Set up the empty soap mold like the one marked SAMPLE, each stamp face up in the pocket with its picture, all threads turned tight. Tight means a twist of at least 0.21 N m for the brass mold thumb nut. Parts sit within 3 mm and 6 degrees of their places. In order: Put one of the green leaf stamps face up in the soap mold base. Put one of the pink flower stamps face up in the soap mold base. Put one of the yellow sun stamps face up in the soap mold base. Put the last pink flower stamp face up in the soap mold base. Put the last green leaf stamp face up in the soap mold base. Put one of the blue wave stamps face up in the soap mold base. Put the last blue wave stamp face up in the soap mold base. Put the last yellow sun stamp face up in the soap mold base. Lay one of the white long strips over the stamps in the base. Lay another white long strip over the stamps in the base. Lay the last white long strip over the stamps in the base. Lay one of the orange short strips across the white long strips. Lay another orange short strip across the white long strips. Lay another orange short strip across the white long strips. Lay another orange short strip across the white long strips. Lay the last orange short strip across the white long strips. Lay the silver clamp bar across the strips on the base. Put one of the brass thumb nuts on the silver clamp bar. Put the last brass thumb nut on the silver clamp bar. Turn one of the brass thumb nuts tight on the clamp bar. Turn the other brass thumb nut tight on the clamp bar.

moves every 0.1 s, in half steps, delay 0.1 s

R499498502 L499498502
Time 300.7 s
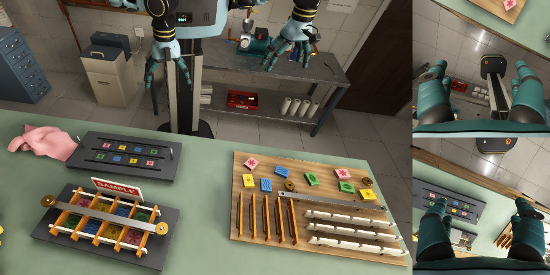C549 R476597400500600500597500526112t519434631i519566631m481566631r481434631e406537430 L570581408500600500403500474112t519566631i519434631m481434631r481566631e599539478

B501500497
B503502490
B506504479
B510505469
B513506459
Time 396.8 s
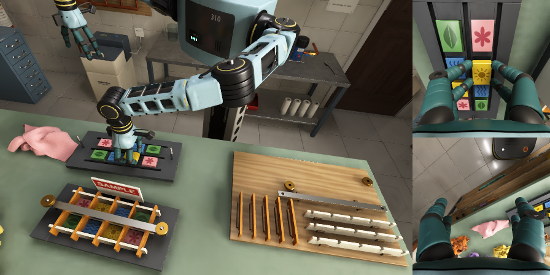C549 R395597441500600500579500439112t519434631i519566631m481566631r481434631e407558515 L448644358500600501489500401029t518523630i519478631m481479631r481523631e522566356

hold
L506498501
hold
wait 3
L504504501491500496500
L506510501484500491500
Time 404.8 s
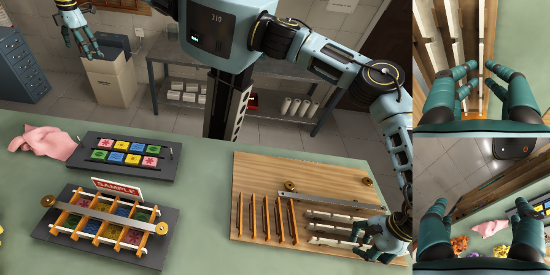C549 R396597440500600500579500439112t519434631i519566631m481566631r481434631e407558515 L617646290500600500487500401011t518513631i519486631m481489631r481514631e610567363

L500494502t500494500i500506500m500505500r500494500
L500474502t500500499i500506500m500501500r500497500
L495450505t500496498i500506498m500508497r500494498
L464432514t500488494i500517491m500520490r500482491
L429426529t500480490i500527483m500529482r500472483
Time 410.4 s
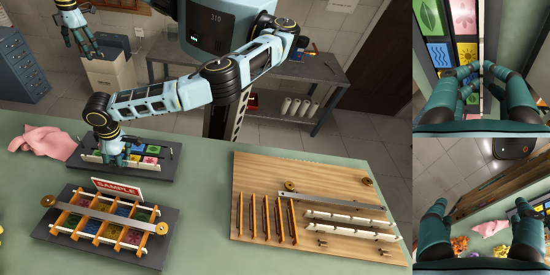C549 R395597441500600500579500439112t519434631i519566631m481566631r481434631e407558515 L441644352500600502487502401000t519508630i519492631m481493631r481509631e515570361

Lt500495498i500508496m500509496r500491496
L502496501t500501500i500499500m500499500r500501500
L502492501t500503500i500497500m500497500r500503500
L502484501t500505500i500496500m500495500r500505500
L504472501t500513500i500488499m500486499r500512499
L514460499t500510500m500488499r500510499
L529452493i500492500m500492499r500507500
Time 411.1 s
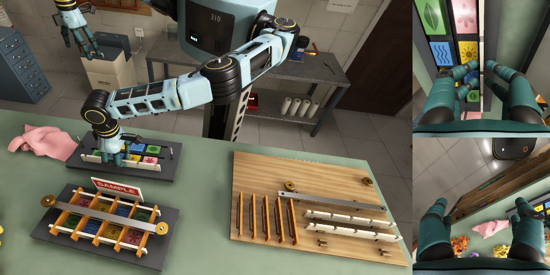C549 R395597441500600500579500439112t519434631i519566631m481566631r481434631e407558515 L441641352500600502487502401018t519518631i519484631m481483632r481517631e515569361

L564454483t500501500i500497500m500498500r500502500
L598462473
L635470462
L658476455
L670482452
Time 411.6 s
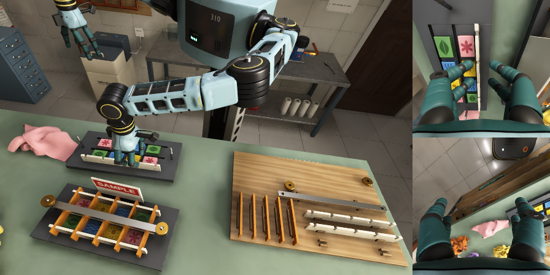C549 R395597441500600500579500439112t519434631i519566631m481566631r481434631e407558515 L456634347499600502487501401026t519521631i519479631m481479631r481521631e529562351

L674486453e660476463
L676490453
L676492453
L676494453499500496500
L676496453
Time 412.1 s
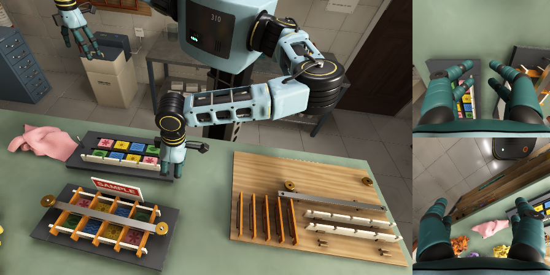C549 R395597441500600500579500439112t519434631i519566631m481566631r481434631e407558515 L490631337498600501487501401026t519521631i519479631m481479631r481521631e562558343

L676496453
L676498453
L676498453
L676500453
L675502451
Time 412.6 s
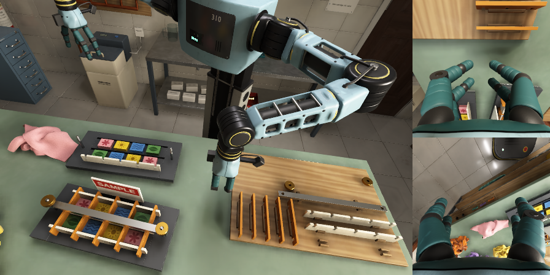C549 R396597441500600500579500439112t519434631i519566631m481566631r481434631e407558515 L524630327499600501487500401026t519521631i519479631m481479631r481521631e593560350

L676502453
L675504451
L676504453
L676506453e559526575
L676508453e548522567
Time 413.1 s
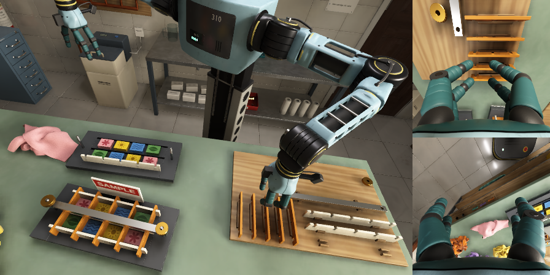C549 R396597441500600500579500439112t519434631i519566631m481566631r481434631e407558515 L557631317499600501487501401026t519521631i519479631m481479631r481521631e613566366

L676510453e535522553
L674510453e527516545
L676514453e518512533
L674516453
L662518456
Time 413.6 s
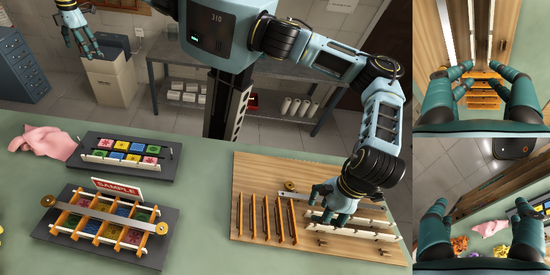C549 R396597440500600500579500439112t519434631i519566631m481566631r481434631e407558514 L591633307499600501487501401026t519521631i519479631m481479631r481521631e621570377

L647522462497500497500
L618526470
L589528477
L555520487
hold
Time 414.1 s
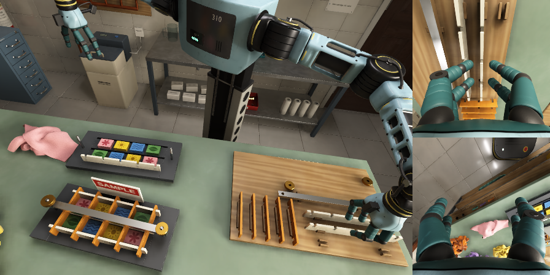C549 R396597440500600500579500439112t519434631i519566631m481566631r481434631e407558514 L616638300499600501487501401026t519521631i519479631m481479631r481521631e620569375

hold
L504500501
hold
hold
L500518502t500496500i500504500m500505500r500495500
L501534504498500500500
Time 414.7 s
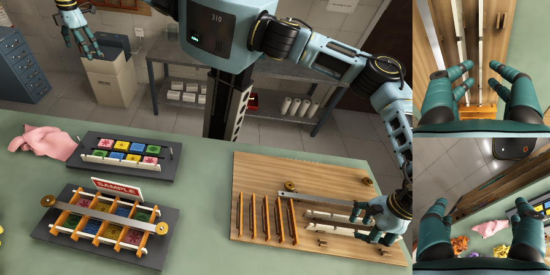C549 R396597440500600500579500439112t519434631i519566631m481566631r481434631e407558514 L618639300500600500487500401025t519521631i519479631m481479631r481521631e619569375

L501540504t500496500i500504500m500505500
L501534504t500496500i500504500m500505500r500495500
L501520504t500496500i500504500m500505500r500495500
Lt500496500i500504500m500505500
Lt500496500i500504500m500505500r500495500
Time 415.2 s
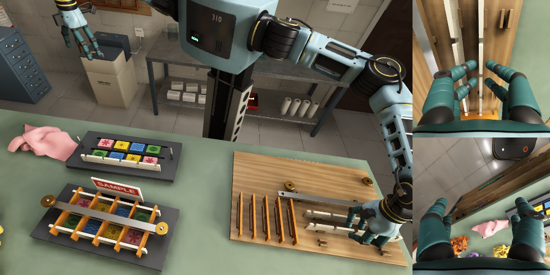C549 R396597440500600500579500439112t519434631i519566631m481566631r481434631e407558514 L618646300500600500487500401013t519514631i519485631m481487631r481513631e619569374

Lt500496500i500504500m500505500r500495500
Lt500496500i500504500m500505500
L500494502t500496500i500504500m500501500r500500501
L500474502t500501500i500504500r500501500
L493450504t500499500i500501500m500504499r500497499e508508517
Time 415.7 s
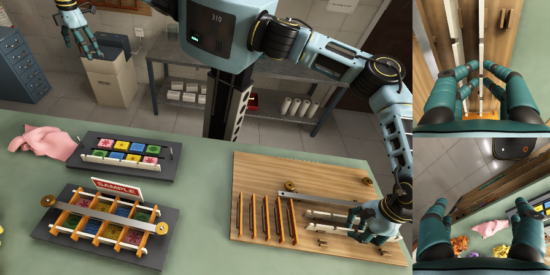C549 R396597440500600500579500439112t519434631i519566631m481566631r481434631e407558514 L618645300500600499487499401004t519509631i519490631m481490632r481510632e619569374

L464430514t500492496i500512494m500516493r500485493
L429422529t500483492i500522488m500526486r500474486
L389424544t500479489i500529482m500531480r500469480
L360428553502500500500t500481489i500528482
L341436560
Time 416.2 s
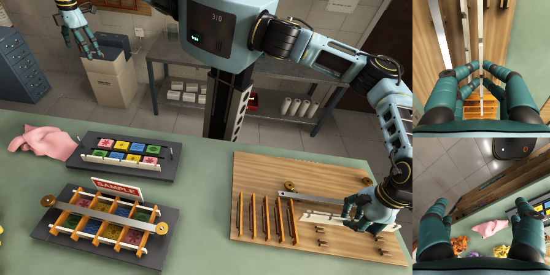C549 R396597440500600500579500439112t519434631i519566631m481566631r481434631e407558514 L607633304500600499487499401000t519507630i519492630m481492631r481508631e622570379

L334442563t500482490e496500493
L331446566
L331450566
L329452567
L329458567
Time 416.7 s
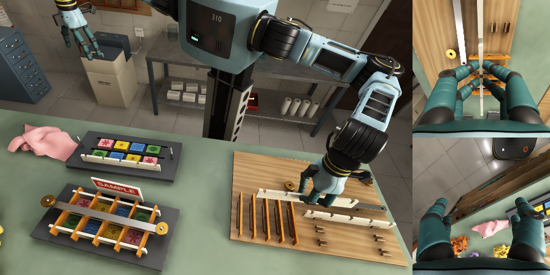C549 R396597440500600500579500439112t519434631i519566631m481566631r481434631e407558514 L574621316501600499487499401000t519507630i519492630m481492631r481508631e621569378

L327462567
L327464567504498501500
L327468569
L325470570e399452411
L325474570
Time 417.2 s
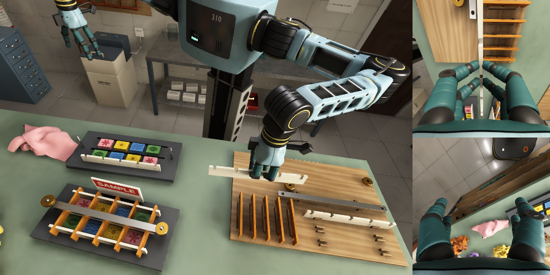C549 R396597440500600500579500439112t519434631i519566631m481566631r481434631e407558514 L540614328502600500488500401000t519507630i519492630m481492631r481508631e610563363

L325476568
L325480570
L325484570e347456443
L323490570e338460458
L325496570
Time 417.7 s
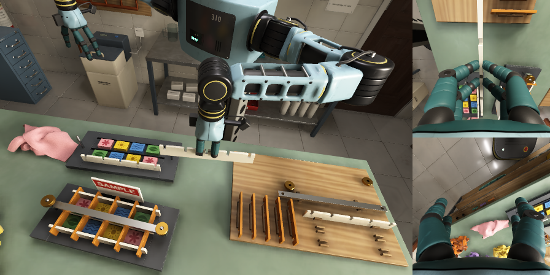C549 R396597440500600500579500439112t519434631i519566631m481566631r481434631e407558514 L506610341502600500488501401000t519507630i519492630m481492631r481508631e584554348

L323504570
L323512570
L325522570501500504500
L329536569
L337556567
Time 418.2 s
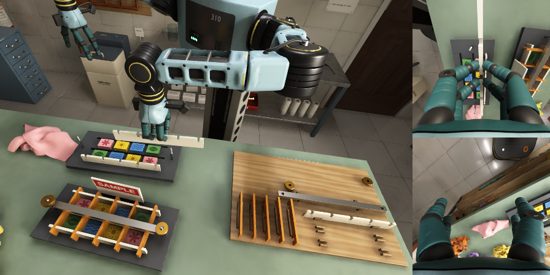C549 R395597441500600500579500439112t519434631i519566631m481566631r481434631e407558515 L471612353502600501488501401000t519507630i519492630m481492631r481508631e550550345

L348576562
L376596551
L407608540
L444604525
L471590515
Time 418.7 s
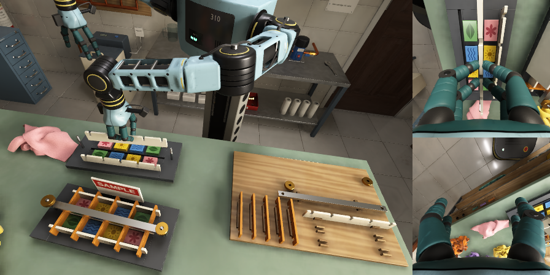C549 R395597441500600500579500439112t519434631i519566631m481566631r481434631e407558515 L445628364502600502488502401000t519507630i519492630m481492631r481508631e521559356

L489560507
hold
L500512502
L503504503500498502500
hold
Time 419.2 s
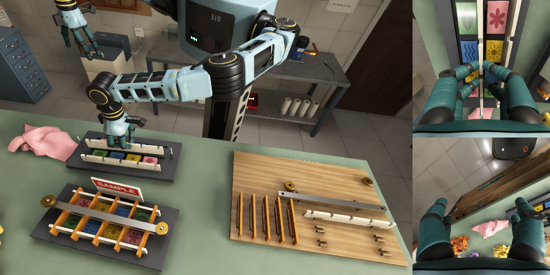C549 R395597441500600500579500439112t519434631i519566631m481566631r481434631e407558515 L442638365501600501488502401000t519507630i519492630m481492631r481508631e517565360

hold
hold
L504506501501502498500
L506512501501504496500
L507518503501506494500
L506518501499504496500t500483491i500529481m500531479
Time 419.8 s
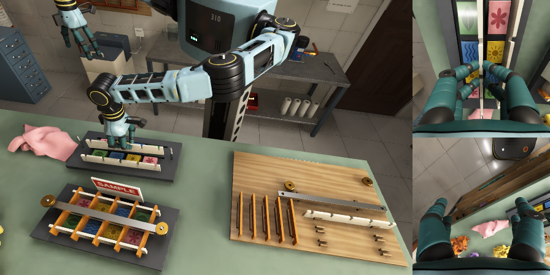C549 R395597441500600500579500439112t519434631i519566631m481566631r481434631e407558515 L442639365501600502488502401000t519507630i519492630m481492631r481508631e516566360

L504512499
L503506495
L501502496
L501502496
L498504499
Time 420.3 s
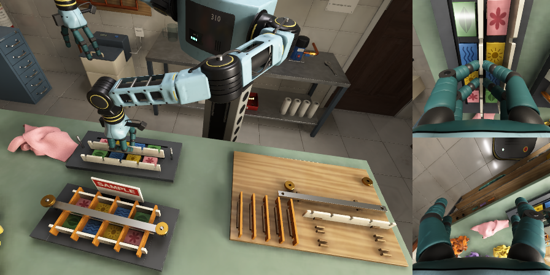C549 R395597441500600500579500439112t519434631i519566631m481566631r481434631e407558515 L443641364503600502486502401000t519507630i519492630m481493631r481508631e515568361

L496504501
L499506502500500502500
L503508503499500506500
L505512503
L506512501499500506500
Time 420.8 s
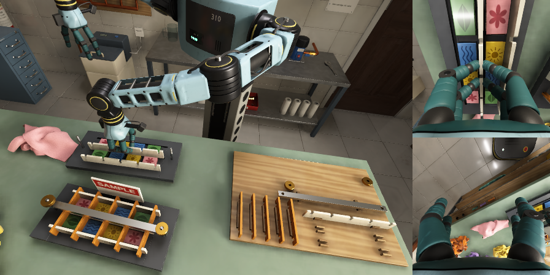C549 R396597441500600500579500439112t519434631i519566631m481566631r481434631e407558515 L442643364503600502486502401000t519507630i519492630m481493631r481508631e515568361

hold
hold
hold
hold
Lt500487494i500522487m500524486r500477487
L502498500t500496498i500508496m500509496r500492496
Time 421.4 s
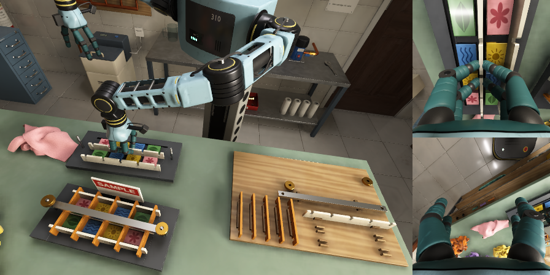C549 R395597441500600500579500439112t519434631i519566631m481566631r481434631e407558515 L442644365500600502486502401000t519507630i519492630m481493631r481508631e517569360

L502496500t500501500i500499500m500499500r500501500
L502494501t500503500i500497500m500497500r500503500
L502484501t500504500i500495500m500495500r500504500
L504472501t500512500i500488500m500486499r500512500
L510454498i500490500m500489499r500510500
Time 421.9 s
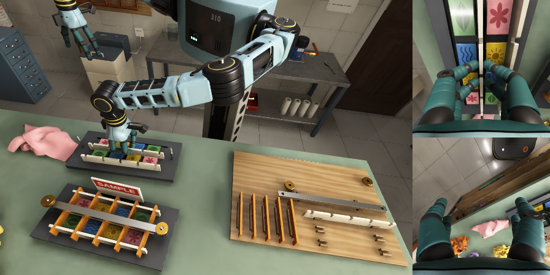C549 R395597441500600500579500439112t519434631i519566631m481566631r481434631e407558515 L442643365500600502486502401006t519511630i519488631m481489632r481512631e517568360

L519442495t500507500i500493500r500507500
L550434486i500498500m500498500e548452466
Re500498498 L587434476
L625444463
L654454454
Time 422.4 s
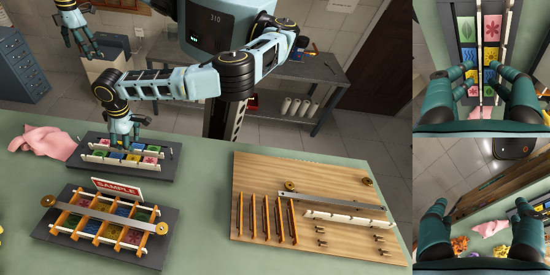C549 R395597441500600500579500439112t519434631i519566631m481566631r481434631e407558515 L448633363499600501486501401025t519521631i519479631m481479631r481521631e523561355

L669468450
L677476448
L677482450
L677488450
L679494450
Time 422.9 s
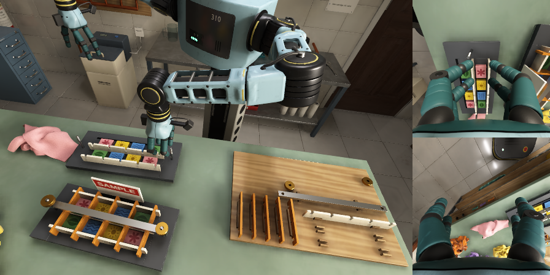C549 R395597441500600500579500439112t519434631i519566631m481566631r481434631e407558515 L479626352498600501486501401025t519521631i519479631m481479631r481521631e555554344

L679496448
L679500448
L679502448
L677504450499498496500
L677506450
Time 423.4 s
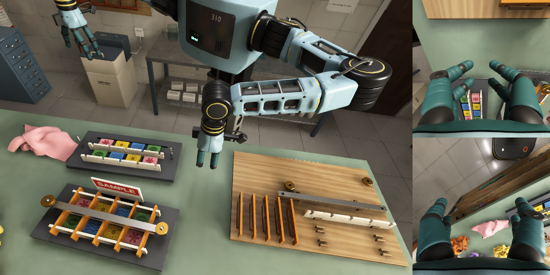C549 R396597441500600500579500439112t519434631i519566631m481566631r481434631e407558515 L514625342498600501486501401025t519521631i519479631m481479631r481521631e590558349

L677508450
L677510450
L679512448
L679514448e573538600
L679516448e556536590
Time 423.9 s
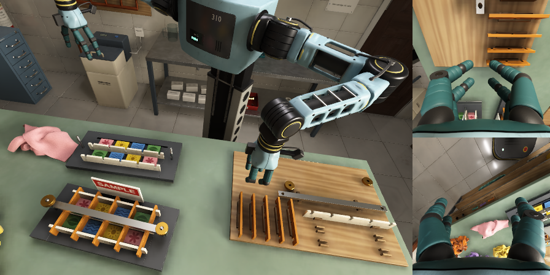C549 R396597441500600500579500439112t519434631i519566631m481566631r481434631e407558515 L548626331499600501487501401025t519521631i519479631m481479631r481521631e615566368

L677518450e544536582
L677520450
L677522450
L677526450
L675528451e507508523
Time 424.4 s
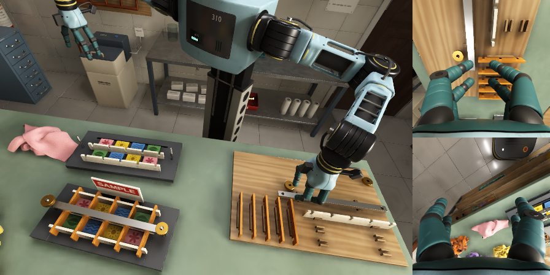C549 R396597440500600500579500439112t519434631i519566631m481566631r481434631e407558514 L582630320499600501487501401025t519521631i519479631m481479631r481521631e624572384

L664530454497500497500
L649532459
L618536468
L589536477
L555526487
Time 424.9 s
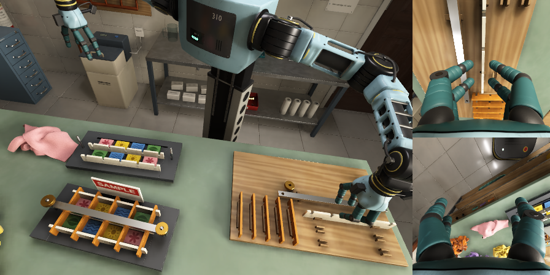C549 R396597440500600500579500439112t519434631i519566631m481566631r481434631e407557514 L612636311499600501487501401025t519521631i519479631m481479631r481521631e624572385

L530514495
hold
hold
hold
hold
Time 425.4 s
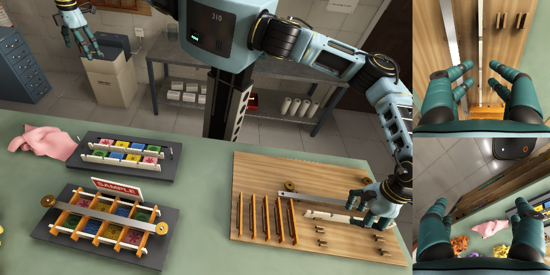C549 R396597440500600500579500439112t519434631i519566631m481566631r481434631e407557515 L619639309500600500487500401025t519521631i519479631m481479631r481521631e624572384

hold
hold
L497500503
hold
hold
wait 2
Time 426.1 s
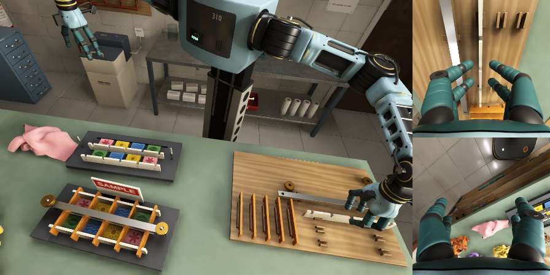C549 R396597440500600500579500439112t519434631i519566631m481566631r481434631e407557514 L619639309500600500487500401025t519521631i519479631m481479631r481521631e624572384

L501514504t500496500i500504500m500505500r500495500
L501530506499500502500e500508500
L501536506i500504500m500505500r500495500e500508498
L501530504t500496500i500504500m500505500r500495500e500506498
L501518504i500504500m500505500r500495500e499502496
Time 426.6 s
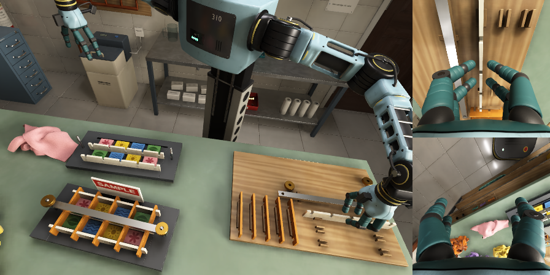C549 R396597440500600500579500439112t519434631i519566631m481566631r481434631e407558514 L619644309500600500487500401018t519517631i519483631m481484631r481516631e624573384

Lt500496500i500504500m500505500r500495500e500502500
L501502504t500496500i500504500m500505500r500495500
Li500504500m500505500r500495500
Lt500496500i500504500m500505500r500495500
L500494502t500496501i500504501m500501500r500499500
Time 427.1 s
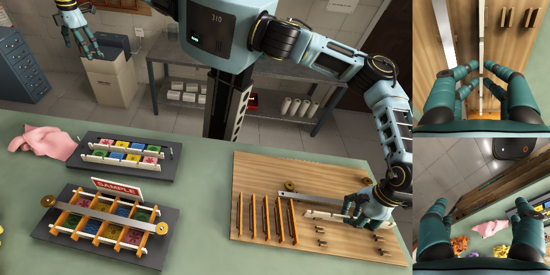C549 R396597440500600500579500439112t519434631i519566631m481566631r481434631e407558514 L619646310499600500487500401006t519511631i519489631m481490631r481510631e624573384

L500476502i500504500m500500499
L495452503t500498499i500505498m500508497r500492497
L470432513t500490494i500517491m500520490r500480490
L437422527t500483489i500527483m500529482r500471482e510500524
L397428543t500481489i500528481m500531480r500469479e507506521
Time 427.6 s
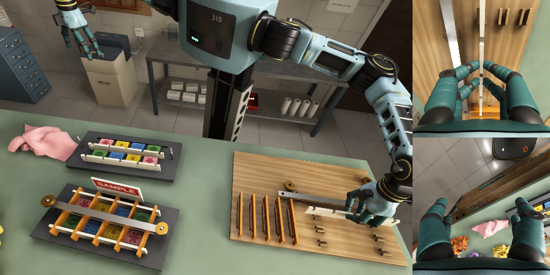C549 R396597440500600500579500439112t519434631i519566631m481566631r481434631e407558514 L617638310499600499487499401001t519509630i519492631m481492631r481508631e625573386

L367438554502500500500t500482490i500527482r500469480e506502519
L348450560e501504506
L340460564
L336466565
L335472567502500501500
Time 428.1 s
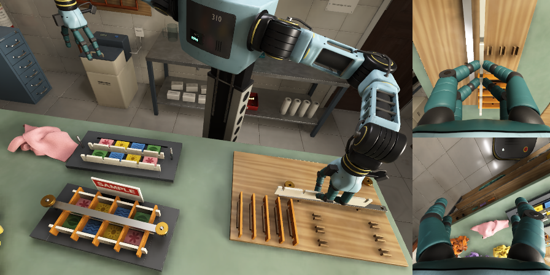C549 R396597440500600500579500439112t519434631i519566631m481566631r481434631e407558514 L590627320500600499487499401000t519508630i519492630m481492631r481508631e626573389

L333476568e479484445
L333480568e470484431
L333482568
L335484567
L333486570502500501500
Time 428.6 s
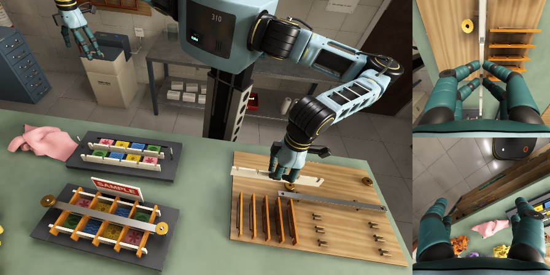C549 R396597440500600500579500439112t519434631i519566631m481566631r481434631e407558514 L557623333501600499487499401000t519508630i519492630m481492631r481508631e621570378

L333490570
L332492570
L332492570e364448394
L333494570503498503500e349452406
L333496570e338454421
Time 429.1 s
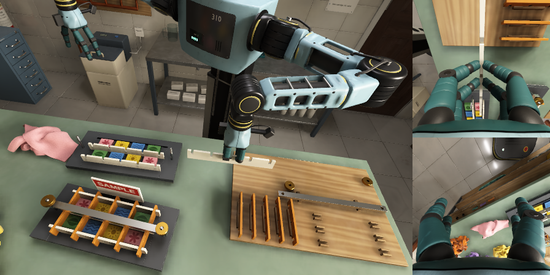C549 R396597440500600500579500439112t519434631i519566631m481566631r481434631e407558514 L524621346501600500488500401000t519508630i519492630m481492631r481508631e602561356

L333500570e325462438
L333502568
L331506568
R502498501 L331508568
L333512570
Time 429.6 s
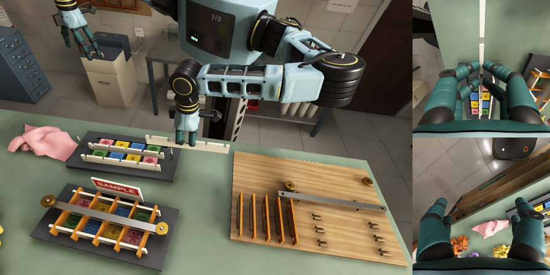C549 R395597441500600500579500439112t519434631i519566631m481566631r481434631e407558515 L492622358501600501489501401000t519508630i519492630m481492631r481508631e569553344

L333516570
L335524569e328516544
L339532568500500502500
L352542561
L373552554501500504500
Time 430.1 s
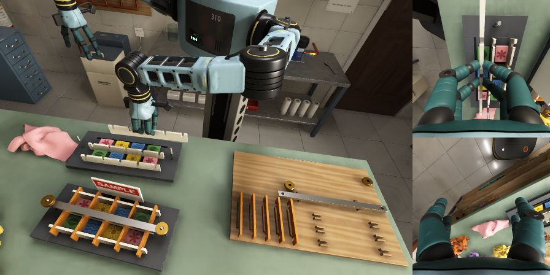C549 R395597441500600500579500439112t519434631i519566631m481566631r481434631e407558515 L459626371502600502488502401000t519508630i519492630m481492631r481508631e534555349

L411560539
L446560525
L474544512
L491526504
L499510502
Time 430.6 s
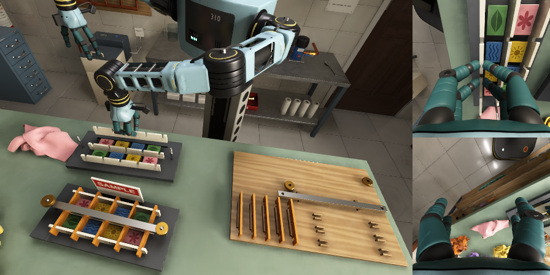C549 R395597441500600500579500439112t519434631i519566631m481566631r481434631e407558515 L444636377501600502489502401000t519508630i519492630m481492631r481508631e517563360

hold
hold
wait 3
L504498499
L506498499
hold
